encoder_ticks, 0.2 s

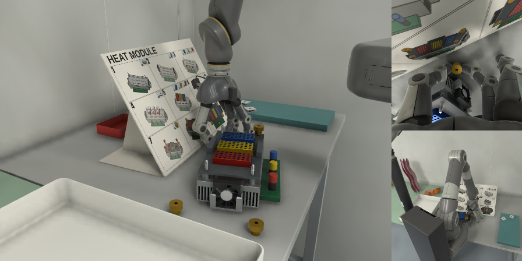R joints -22 44 -11 119 19 22 83, 499 99 26, 0 0 -100, -12 -99 0, 19, tips 0 -22 175, 30 95 176, 0 20 177, -30 95 176. Torso joints 846. Base. Camera -67 699 361, 69 -64 -35, -68 -73 0
1798,2548,1928,3406,2260,2293,2994,19,0,-22,175,30,95,176,0,20,177,-30,95,176,846,0,0,2048

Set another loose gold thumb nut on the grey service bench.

1798,2548,1928,3406,2260,2293,2994,6,0,-23,175,30,95,176,0,20,177,-30,95,177,846,0,0,2048
